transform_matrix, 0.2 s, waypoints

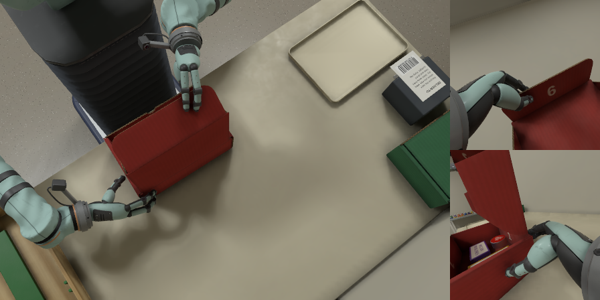R 486 -145 60, -32 80 -50, 88 45 15, 71, tips 13 -2 105, 18 82 105, 3 81 105. L 469 29 259, 76 -48 -43, -48 2 -87, 0, tips 16 -40 102, 20 -49 106, 2 -49 108. Base. Camera 747 -100 966, -23 18 -96, 59 80 1
right matrix: -0.347 0.881 -0.321 0.486 0.393 0.448 0.803 -0.145 0.852 0.153 -0.502 0.060; gripper: 0.071; thumb: 0.013 -0.002 0.105; index: 0.018 0.082 0.105; middle: 0.003 0.081 0.105
left matrix: -0.432 -0.485 0.761 0.469 -0.876 0.023 -0.483 0.029 0.216 -0.874 -0.434 0.259; gripper: 0.000; thumb: 0.016 -0.040 0.102; index: 0.020 -0.049 0.106; middle: 0.002 -0.049 0.108
base: 0.000 0.000 0.000

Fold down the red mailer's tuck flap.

right matrix: -0.347 0.881 -0.322 0.487 0.393 0.448 0.803 -0.146 0.852 0.152 -0.501 0.060; gripper: 0.070; thumb: 0.013 -0.002 0.104; index: 0.018 0.080 0.105; middle: 0.003 0.080 0.105
left matrix: -0.459 -0.350 0.816 0.471 -0.875 0.021 -0.483 0.027 0.152 -0.937 -0.316 0.239; thumb: 0.016 -0.059 0.092; index: 0.016 -0.029 0.097; middle: 0.004 -0.034 0.101
